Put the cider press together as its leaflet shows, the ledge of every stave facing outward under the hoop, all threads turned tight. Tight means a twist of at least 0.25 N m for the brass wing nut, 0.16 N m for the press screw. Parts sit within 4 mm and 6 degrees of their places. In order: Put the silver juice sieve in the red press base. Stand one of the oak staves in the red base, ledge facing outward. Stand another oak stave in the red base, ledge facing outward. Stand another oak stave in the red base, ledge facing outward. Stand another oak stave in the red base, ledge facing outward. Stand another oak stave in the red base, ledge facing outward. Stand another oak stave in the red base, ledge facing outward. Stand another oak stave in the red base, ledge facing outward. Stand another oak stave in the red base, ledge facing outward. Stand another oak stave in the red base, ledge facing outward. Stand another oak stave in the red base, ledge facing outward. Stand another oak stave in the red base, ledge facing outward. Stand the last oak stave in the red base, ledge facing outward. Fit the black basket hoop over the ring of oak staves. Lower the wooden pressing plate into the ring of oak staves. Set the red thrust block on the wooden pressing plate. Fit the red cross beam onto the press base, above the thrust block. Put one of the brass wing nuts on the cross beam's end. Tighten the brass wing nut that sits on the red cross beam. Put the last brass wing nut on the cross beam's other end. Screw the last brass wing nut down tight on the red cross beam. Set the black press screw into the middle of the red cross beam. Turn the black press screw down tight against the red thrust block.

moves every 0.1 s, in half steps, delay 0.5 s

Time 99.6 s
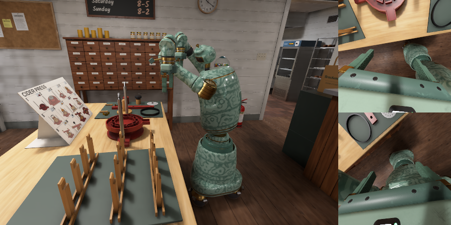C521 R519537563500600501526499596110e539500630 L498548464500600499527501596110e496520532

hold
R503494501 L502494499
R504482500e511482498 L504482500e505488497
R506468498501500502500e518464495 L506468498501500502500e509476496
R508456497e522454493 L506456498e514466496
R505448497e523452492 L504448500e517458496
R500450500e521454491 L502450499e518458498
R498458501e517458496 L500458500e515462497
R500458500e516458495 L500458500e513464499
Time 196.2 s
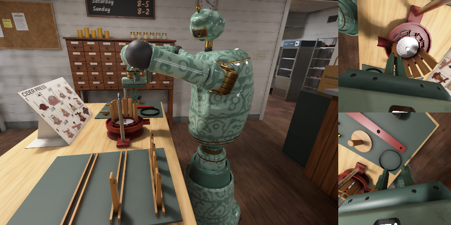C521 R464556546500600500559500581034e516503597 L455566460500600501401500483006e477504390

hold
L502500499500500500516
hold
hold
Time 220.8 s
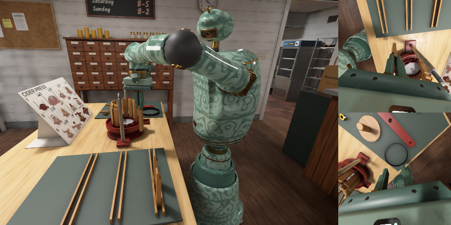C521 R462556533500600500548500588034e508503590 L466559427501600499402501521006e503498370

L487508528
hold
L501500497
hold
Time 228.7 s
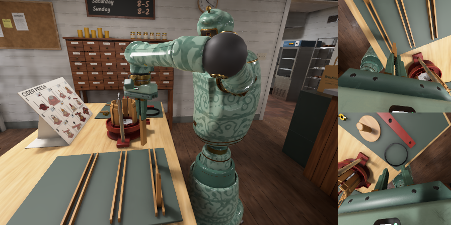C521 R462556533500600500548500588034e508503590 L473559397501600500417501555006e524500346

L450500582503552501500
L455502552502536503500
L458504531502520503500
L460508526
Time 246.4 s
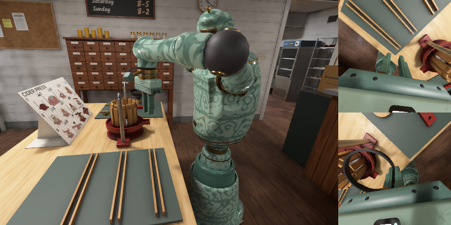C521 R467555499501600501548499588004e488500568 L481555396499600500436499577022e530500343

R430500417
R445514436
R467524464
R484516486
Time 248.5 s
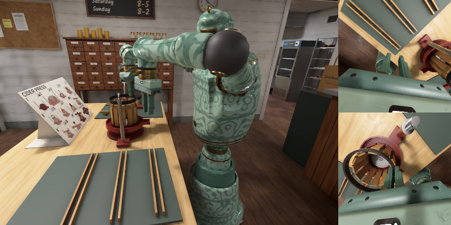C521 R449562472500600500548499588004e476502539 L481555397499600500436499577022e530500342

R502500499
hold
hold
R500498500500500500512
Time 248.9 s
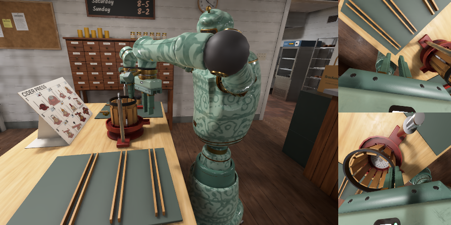C521 R449564472500600500548500588004e476504539 L481555396499600500436499577022e530500342

hold
hold
hold
R502496503
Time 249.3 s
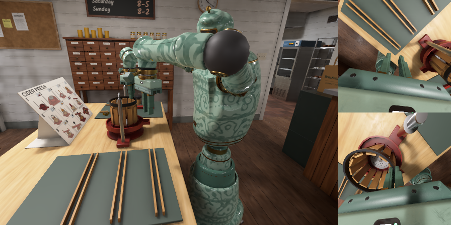C521 R449564472500600500548499588004e476504539 L481555396499600500436499577022e530500342

R503474515500504500500
R503456534500506500500
R506466572500512500500
R507486607500520500500
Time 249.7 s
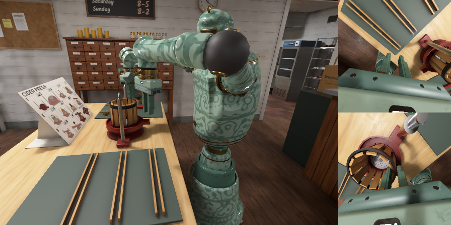C521 R449564472501600500548499588016e476504539 L481555396499600500436499577022e530500342

R507496622500524500500
R508498623500524500500
R508498623500524500500
R508498623502524499500
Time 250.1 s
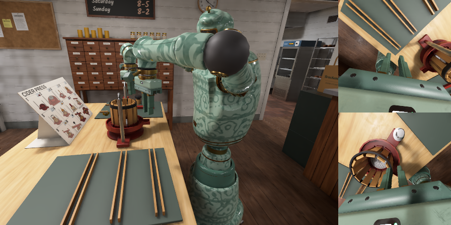C521 R449558480500600500552499585016e478500547 L481555396499600501436499577022e530500342

R508498623502524499500
R508498623502524499500
R509498625502524499500
R509498625502524499500
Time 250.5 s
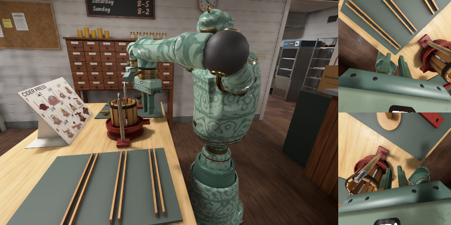C521 R451557507500600499567501574016e489502570 L481555396499600501436499577022e530500342

R508498623502524499500
R507498622502524499500
R508498623502522499500
R507498622502522499500
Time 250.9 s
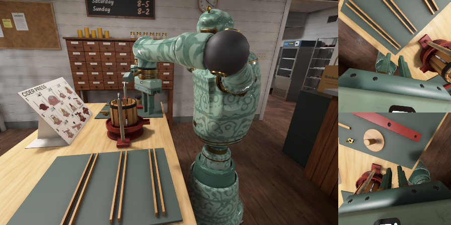C521 R452557534500600499579501561016e503505587 L481555397499600501436499577022e530500342

R505498601503520501500
R504498573503514501500
R502498539502508499500
R501500513
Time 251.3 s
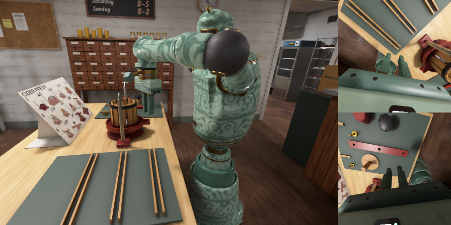C521 R454556561500600499589501546016e517512597 L481555397499600501436499577022e530500342

hold
hold
B500500501
B500499509
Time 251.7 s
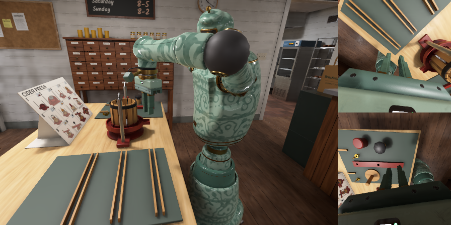C521 R455556577500600499593501536016e523515600 L481555397499600500436499577022e530500342

B499497523
B499494538
B499492551
B499491560
B499491566
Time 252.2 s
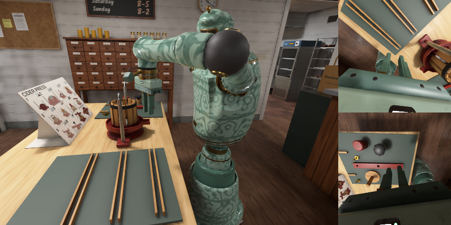C521 R455556577500600499593500536016e521515600 L481555396499600500435499576022e531500342

B499491567
B499491564
B499492556
B499494545
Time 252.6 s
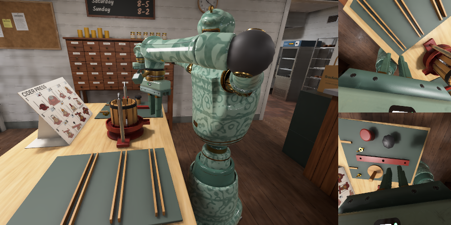C521 R442556563500600499588500548016e503515593 L491555387499600500426499567022e551500340

B499496531
B499498515
hold
hold
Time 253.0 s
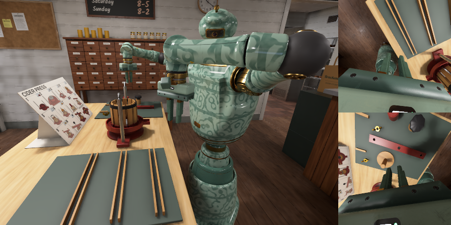C521 R425556536500600500575500566016e480515581 L511555375499600500413499550022e576500341

hold
hold
R500540500500500500534
R499582503
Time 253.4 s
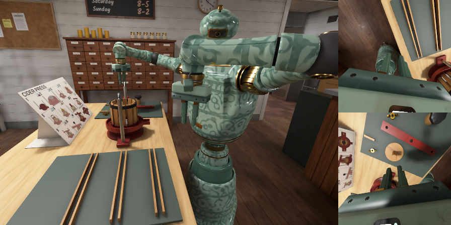C521 R421556528500600500571500570016e474515576 L517555373499600500411499545022e584500343

R498594504501500502500
R498582501
R502548499
R501514502
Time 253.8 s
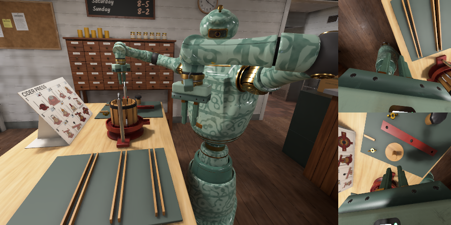C521 R421557528500600500571500570016e474516577 L517555373499600500411499545022e583500343

R501500502
hold
hold
hold
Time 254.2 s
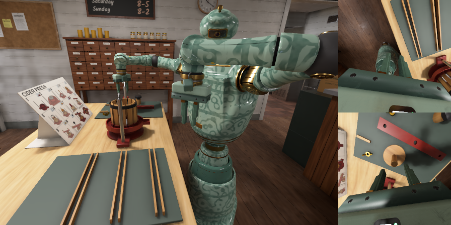C521 R421576529500600501571499570050e475520578 L517555373499600500411499545022e583500343

hold
R499498498
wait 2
R503500501
hold
R502510499
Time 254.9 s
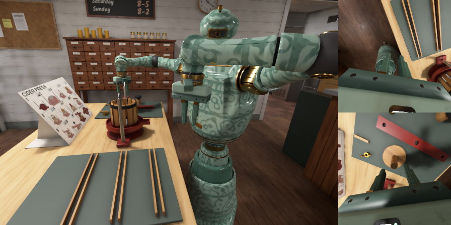C521 R421576529500600500571500570050e475520578 L517555373499600500411499545022e583500343

R501530497
R502542499502500499500
R502544499
R500540500
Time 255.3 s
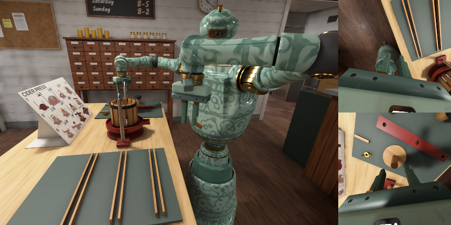C521 R421576529500600500571500570050e475521578 L517555373499600500411499545022e583500343

R501538502
R501528502
hold
hold
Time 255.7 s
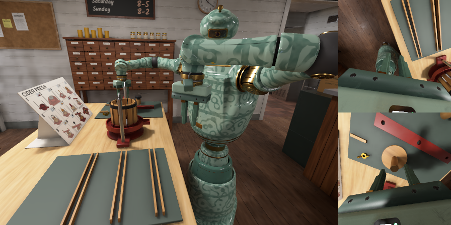C521 R421584528500600501571499570050e474522577 L517555373499600500411499545022e583500343

R502498499501500502460
R502500499501500502460
R500500500500500500464
R501500502
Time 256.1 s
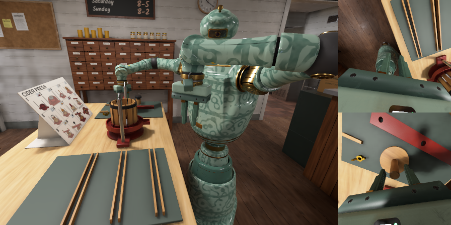C521 R421590528500600501571499570050e474523577 L517555373499600500411499545022e583500343

hold
hold
hold
hold
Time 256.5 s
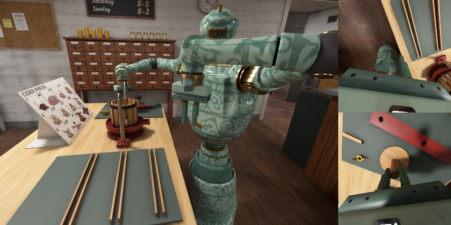C521 R421590528500600501571499570023e474523577 L517555373499600500411499545022e583500343

R502464499
R500428493
R492404469
R486396445e470454465 Le498500501
R482394428500500500500e465440449
R482394424e464440440
R482396424
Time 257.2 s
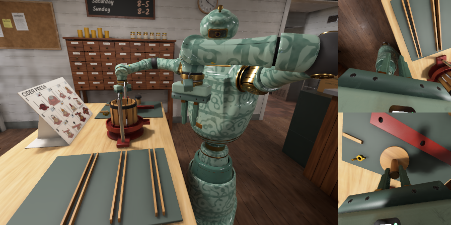C521 R421585528500600501571499570023e474522577 L517555373499600500411499545022e583500343

R482400424
R485412422498500501500
R488430422
R491458442
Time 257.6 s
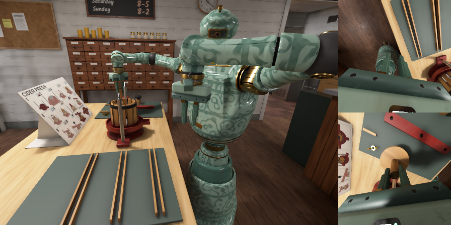C521 R418563516500600501571499570023e467510566 L517555373499600500411499545022e583500343

R497486459
R506498453
R513498442
R516498444
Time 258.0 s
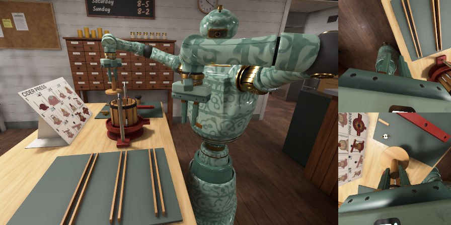C521 R414543499500600501572499570023e461498550 L517555373499600500411499545022e583500343

R520498457
R527500464
R536498463
R543498460499500498500
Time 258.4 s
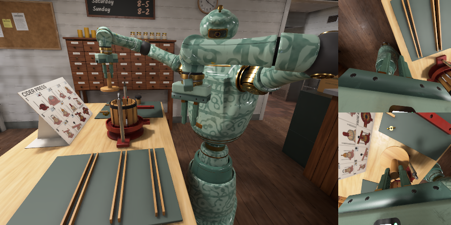C521 R414540487500600501572500570023e458496541 L517555373499600500411499545022e583500343

R552498455
R572498442
R587500432
R571512445
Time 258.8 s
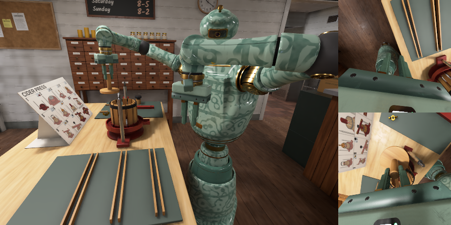C521 R419540477499600501572500570023e457496537 L517555373499600500411499545022e583500343

R546522464
R521516484
hold
R503498501
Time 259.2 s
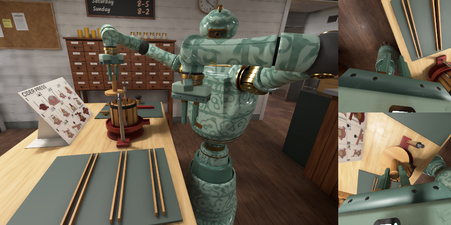C521 R432540465500600500572500570023e457495531 L517555373499600500411499545022e583500343

hold
hold
R500502500
R502506496501500502500
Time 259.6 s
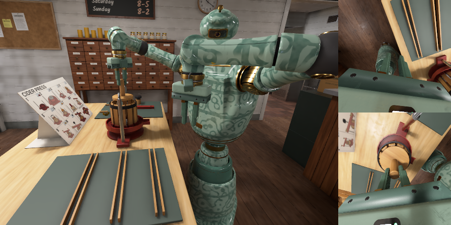C521 R440543458500600500572500570023e456497529 L517555373499600500411499545022e583500343

R502506496
R501508497
R502508499
R501508502
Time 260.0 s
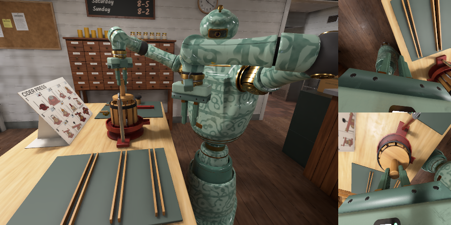C521 R441543458500600500572500570023e456497529 L517555373499600500411499545022e583500343

R501508502
R503508501
R502508499
R500508500
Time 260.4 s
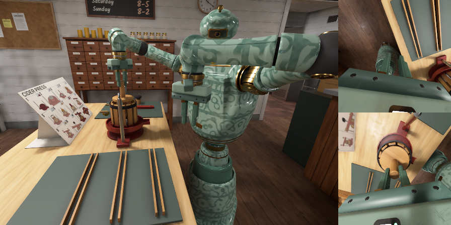C521 R441545457500600501572500570023e455498528 L517555373499600500411499545022e583500343

R501508502
R501508502
hold
hold
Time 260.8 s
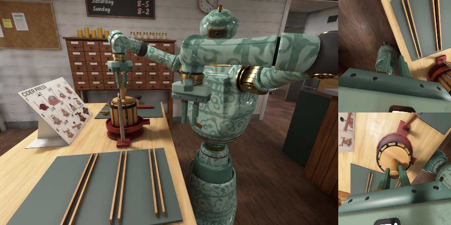C521 R441547457499600500571500570023e455499528 L517555373499600500411499545022e583500343

hold
hold
hold
hold
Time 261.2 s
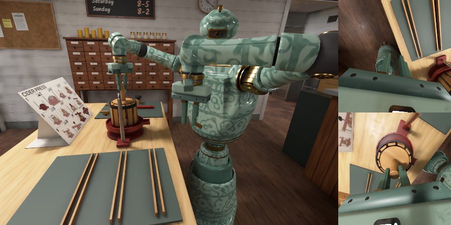C521 R441549457500600500571500570023e455500528 L517555373499600500411499545022e583500343

R503498501
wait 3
R501528502
R501558502
R499572503
R500574500
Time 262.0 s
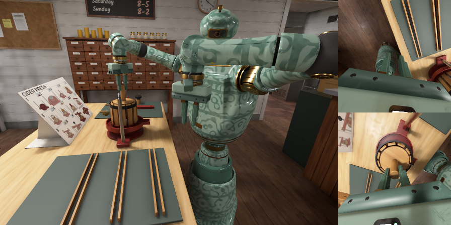C521 R441549457499600500571500570023e455500528 L517555373499600500411499545022e583500343

R502568499
R500556500
R501532502
hold
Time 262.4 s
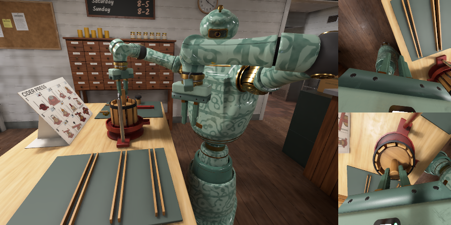C521 R441560457499600500571500570023e453505529 L517555373499600500411499545022e583500343

R501498502501500502500
hold
R502498499
R502500499
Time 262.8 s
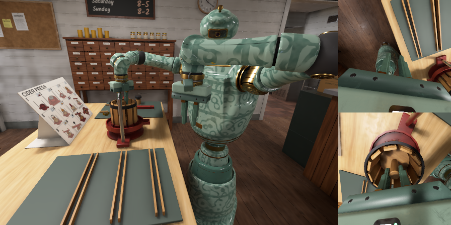C521 R441572457500600500571500570023e451512529 L517555373499600500411499545022e583500343

R503504501499500498500
R503506501
R500504500
R500504500
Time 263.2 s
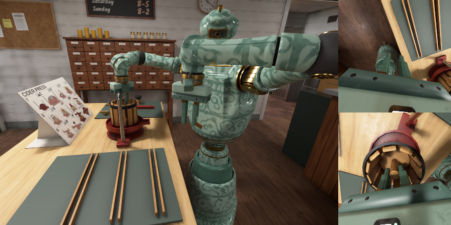C521 R441572457499600501571500570023e452512529 L517555373499600500411499545022e583500343

R501504502
hold
hold
R501498502
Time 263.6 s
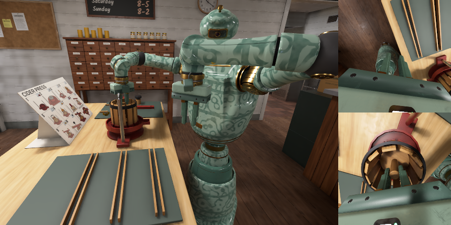C521 R441574457500600500571500570023e451512529 L517555373499600500411499545022e583500343

hold
hold
hold
R500500500500500500517
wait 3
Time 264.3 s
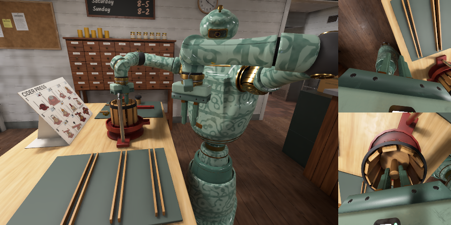C521 R441574457500600500571500570023e451513529 L517555373499600500411499545022e583500343

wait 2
R503466501
R499434506
R480422520
R454430539500500500534
R427458561
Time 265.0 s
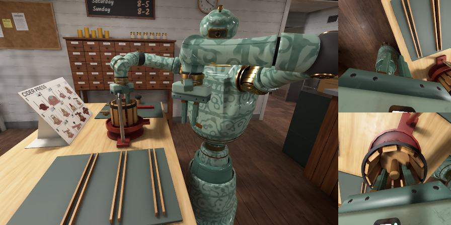C521 R441574457500600500571500570040e451513529 L517555373499600500411499545022e583500343

R417486570
R432498558
R455500541
R463500538
